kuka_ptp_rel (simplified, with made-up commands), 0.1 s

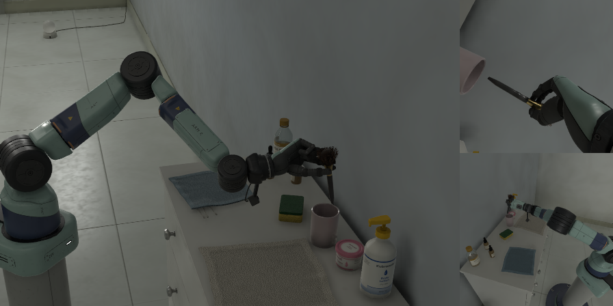R joints -60 62 -62 90 -8 -64 -22, 716 330 1009, 100 9 0, -9 97 22, 12, tips 15 32 124, 24 59 126, 6 60 125, -10 43 56, -22 42 51. Camera 1217 -1029 1788, -44 77 -46, 86 50 1

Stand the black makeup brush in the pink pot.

PTP_REL {A1 0.94, A2 -0.56, A3 0.43, A4 -1.03, A5 -2.74, A6 1.03, A7 2.60}
GRIP(0.3)
